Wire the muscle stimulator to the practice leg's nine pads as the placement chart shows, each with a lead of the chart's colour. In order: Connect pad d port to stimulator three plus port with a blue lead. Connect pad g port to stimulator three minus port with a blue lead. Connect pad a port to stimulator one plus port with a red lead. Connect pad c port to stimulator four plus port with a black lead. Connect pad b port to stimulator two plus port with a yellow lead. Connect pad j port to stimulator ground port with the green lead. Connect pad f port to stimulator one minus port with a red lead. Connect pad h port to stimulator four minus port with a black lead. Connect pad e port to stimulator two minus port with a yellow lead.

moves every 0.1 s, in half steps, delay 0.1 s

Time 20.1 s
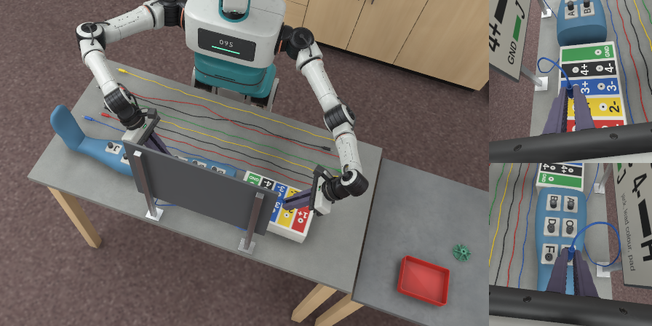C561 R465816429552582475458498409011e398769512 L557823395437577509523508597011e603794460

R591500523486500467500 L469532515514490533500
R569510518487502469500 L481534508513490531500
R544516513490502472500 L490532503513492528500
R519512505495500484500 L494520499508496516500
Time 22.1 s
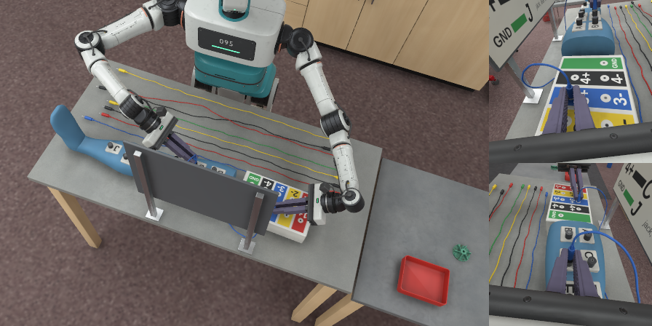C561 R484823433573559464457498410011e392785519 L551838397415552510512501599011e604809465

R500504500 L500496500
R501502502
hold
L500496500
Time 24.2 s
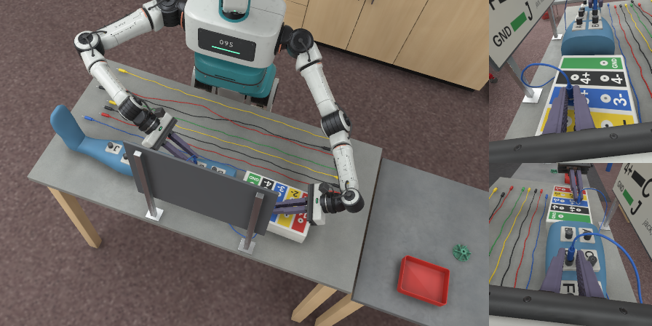C561 R483824433574556464457500410021e391786520 L551838397416553511513500599020e604808465

hold
R487482506503500503500 L514484499500500497500
R469454515502500506500 L533460499499500493500
R451432525504498515500 L547446500496502483500
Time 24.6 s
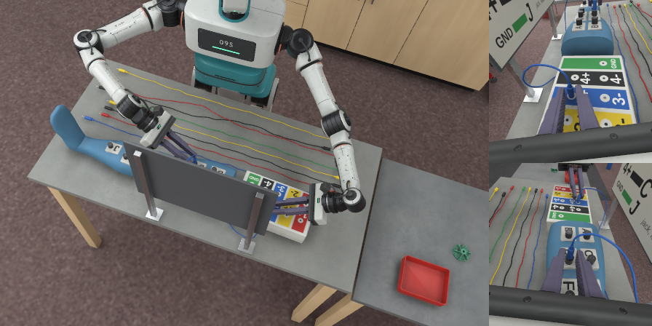C561 R480819435573558465457500410020e390783522 L554834397417555511513500599019e605806464

R440426531510498525500 L548444502493504472500
R434426536514498533500 L551444505492504465500
R428430541515498534500 L553448508491502464500
R420442547515498534500 L556450511492502465500e528446503
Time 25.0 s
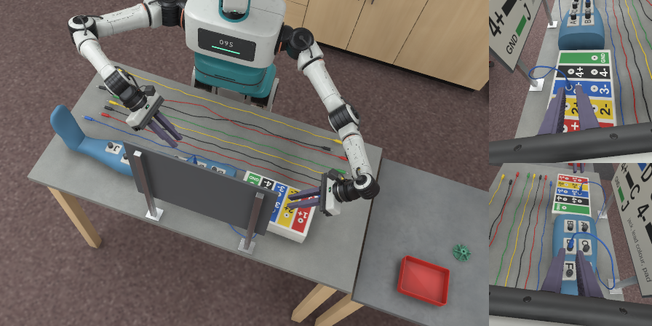C561 R466803443559575471458498409020e389769525 L565821398433574508515503599019e610796464

R415458554515498534500e498448523 L555452517492504465500e533440506
R410480558515498534500e496458527 L556456521492504465500e534444513
R407500560515498534500e493472529 L558462527492504465500e534450519
R407520560515498534500 L559470532492504465500e537458524
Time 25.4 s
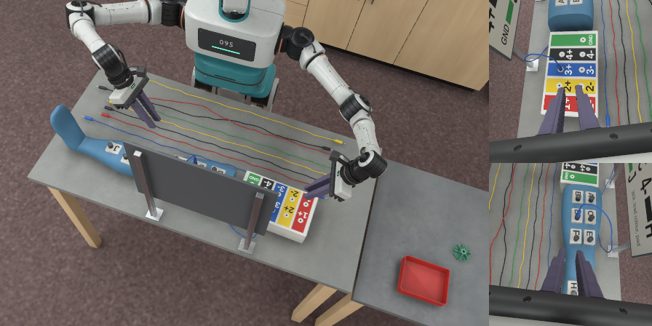C561 R449798454542588479460498409020e388762530 L576813402452588505518504598019e616786465

R410534558514498535500e494498515 L559478537492504465500e541462531
R413544555515498537500e490500526 L557490544492504465500e546470537
R415552554515498534500e490500526 L555502548492504465500e545476543
R417558553515498534500e489508524 L549522548493504467500e540490542
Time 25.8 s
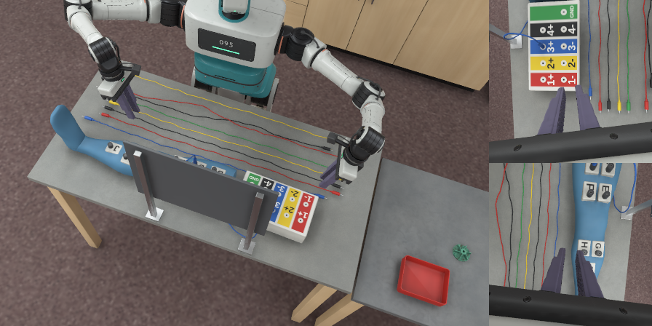C561 R430805466518598489461497408020e385761536 L589809410477597500523505597019e625778473

R417562550515498534500e491510520 L542538545493504467500
R420562547515498534500 L532552539494504464500
R421562546515498534500 L520560530494502464500
R423566545515498534500 L508568522493502467500
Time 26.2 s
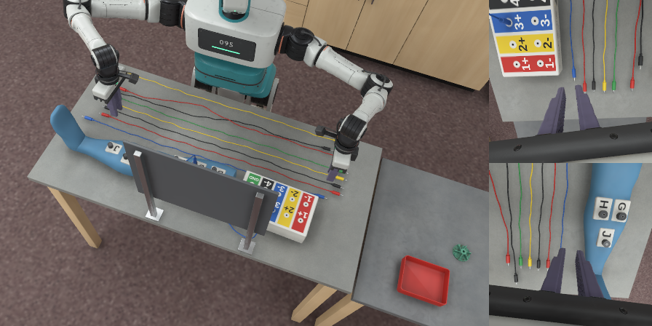C561 R413818477493600500463497407020e383763542 L597818420504600494527505596019e633778481

R425568544515498534500 L504572515493504467500
R425568544514498535500 L498574507492504465500
R423568542512498534500 L492574499492504465500
R426570540514498533500 L489570493492504465500
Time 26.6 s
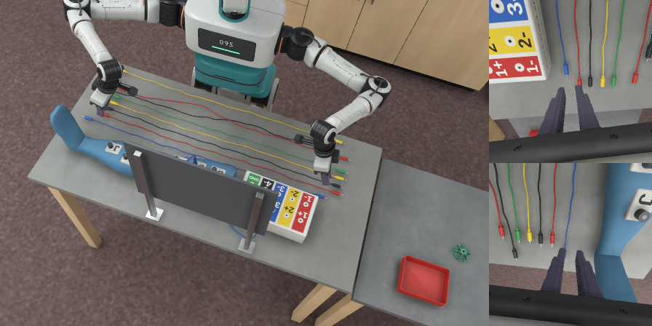C561 R394835488465593511466498406020e381770546 L598836422533593487530503595019e632783480

R429572537514498533500 L491566489492504465500
R444562530513498531500e501518486 L494556489493502467500
R462548520510498528500e505510475 L496546493493502469500
R479528509505498519500 L499528496495502478500
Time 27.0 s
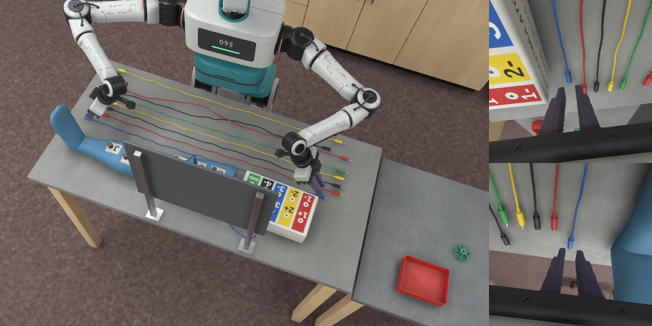C561 R382848494447582519467500406020e381773545 L596847420553583482532500595019e625788473

R493510504 L500512497498502491500
L500500500
hold
L500500500
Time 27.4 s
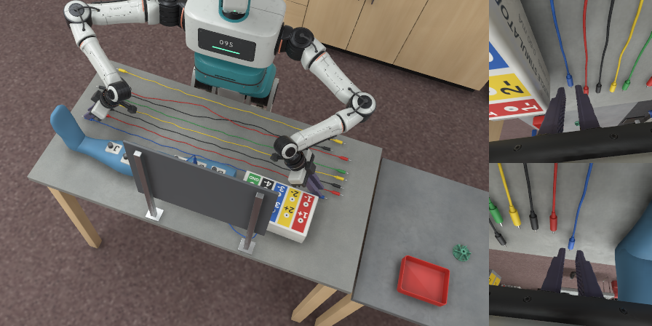C561 R380850495442579519467499405020e381774542 L596850420558579480533500594019e622790471

R494514502 L507514496
R484534508503500500500 L517532496
R484540508 L516538497
R493532501 L506532498
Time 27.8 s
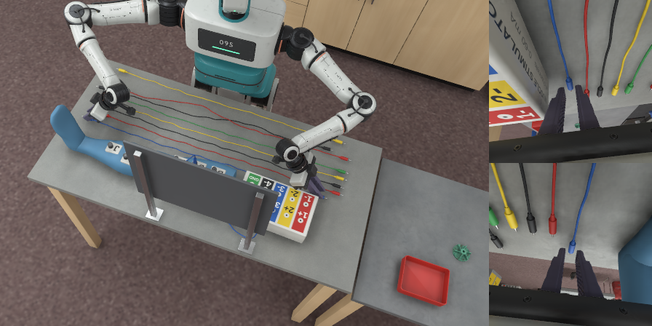C561 R378855496442579521467501405020e381776543 L599855419558579480533499594019e623791472

R499518498 L502520499
R500508500
hold
R500504500499500498480 L500502500500500500481
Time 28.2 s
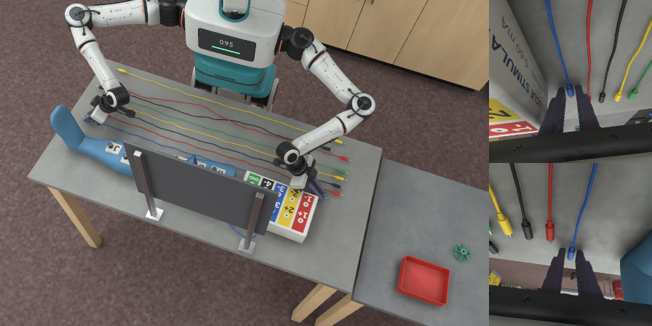C561 R378858496441578520467500405020e381777542 L599858419558579480533500594019e623792472

hold
hold
hold
R500502500 L500500500
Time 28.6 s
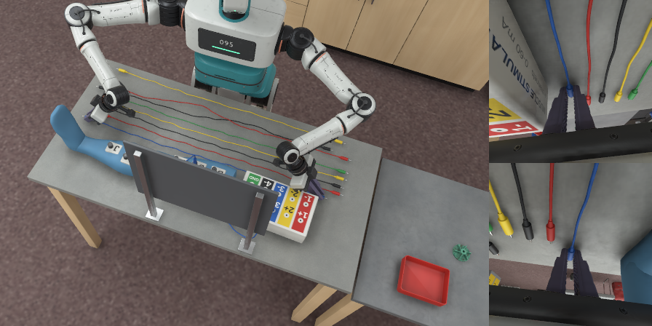C561 R378858496442579520467500405011e381777543 L599858419558579480533500594011e623792472

R513488503495502491500 L498480504502500509500
R529470507489506480500 L493452511505500522500
R547454513483508473500 L494426515507498531500
R559450519482508471500 L497414518511498532500
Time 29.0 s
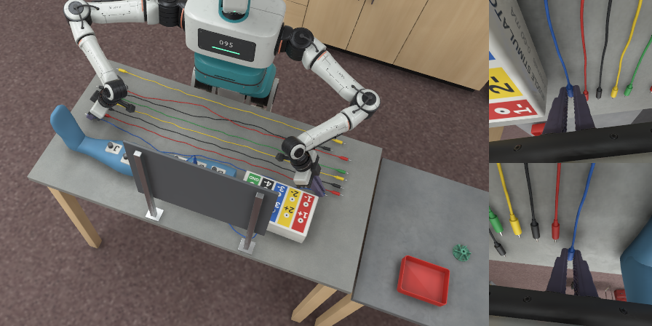C561 R384852498453587515464497407011e379776551 L598849421547587482533502594011e628788476

R567450515483508470500 L500408518512498534500
R569452508483508470500 L500406518512498534500
R568454498483508470500 L499406514511498532500
R568456488483508470500 L498408510509498534500
